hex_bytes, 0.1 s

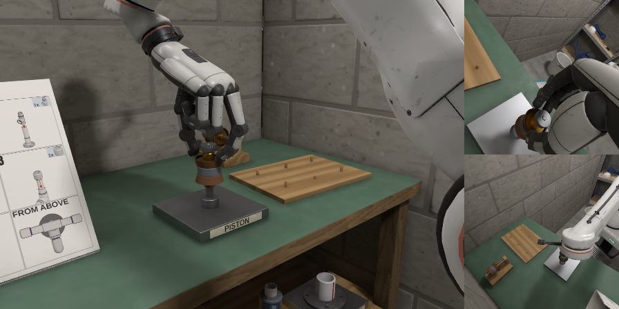R -45 200 725, -1 100 -1, 91 0 -42, 42, tips 21 35 176, 34 98 178, 9 98 178, -14 57 93, -31 55 84. Base. Camera 1095, 0 28 96, 100 1 0

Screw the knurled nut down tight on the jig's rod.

7F57FF7798158047ABA7D8027CD8007FF8378007FF82F801800800800800800800800800800
